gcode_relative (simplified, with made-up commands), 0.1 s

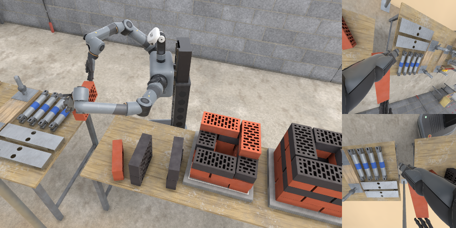R 591 177 502, 84 46 -30, -29 -9 -95, 28, tips 58 103 74, 33 143 96, 6 153 102, -22 144 98. L 609 424 523, 59 -80 -9, -9 -18 98, 28, tips 58 -103 74, 33 -143 96, 6 -153 101, -23 -154 83. Base. Camera 114 1478 1455, -7 -69 -72, -100 6 5

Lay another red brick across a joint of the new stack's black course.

T1 G91 G1 X0.2 Y-2.6 Z2.7 A-0.6 B-0.7 C0.0 S28.0
T1 M100 (ring) 0.3 1.2 -0.4
T2 G91 G1 X0.9 Y-2.3 Z1.1 A0.1 B0.5 C0.2 S28.3
